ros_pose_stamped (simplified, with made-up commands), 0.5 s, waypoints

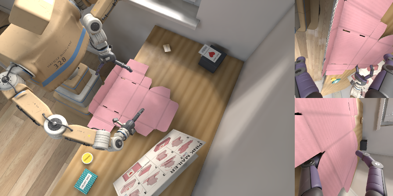R 579 -93 51, 9 88 -47, 19 45 87, 63, tips 0 -40 146, 0 39 147. L 352 40 94, 38 -25 -89, 88 38 27, 126, tips 0 102 127, 0 -102 129. Base. Camera 755 -367 1152, -15 32 -93, 89 45 1
right_pose: {position: {x: 0.5789, y: -0.0932, z: 0.0509}, orientation: {x: -0.105, y: -0.851, z: -0.515, w: 0.010}}
right_gripper: {position: 0.0628}
right_thumb: {thumb_x: 0.0000, thumb_y: -0.0402, thumb_z: 0.1456}
right_index: {index_x: 0.0000, index_y: 0.0392, index_z: 0.1467}
left_pose: {position: {x: 0.3523, y: 0.0397, z: 0.0945}, orientation: {x: 0.556, y: 0.797, z: 0.006, w: 0.235}}
left_gripper: {position: 0.1261}
left_thumb: {thumb_x: 0.0000, thumb_y: 0.1016, thumb_z: 0.1266}
left_index: {index_x: 0.0000, index_y: -0.1023, index_z: 0.1287}
base: {forward: 0.0000, left: 0.0000, turn_left: 0.000}

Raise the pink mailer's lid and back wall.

right_pose: {position: {x: 0.5789, y: -0.0932, z: 0.0511}, orientation: {x: -0.105, y: -0.851, z: -0.515, w: 0.009}}
right_gripper: {position: 0.0632}
right_thumb: {thumb_x: 0.0000, thumb_y: -0.0403, thumb_z: 0.1464}
right_index: {index_x: 0.0000, index_y: 0.0396, index_z: 0.1467}
left_pose: {position: {x: 0.3774, y: 0.0457, z: 0.0834}, orientation: {x: 0.203, y: 0.967, z: 0.004, w: 0.152}}
left_thumb: {thumb_x: 0.0000, thumb_y: 0.1018, thumb_z: 0.1264}
left_index: {index_x: 0.0000, index_y: -0.1025, index_z: 0.1285}
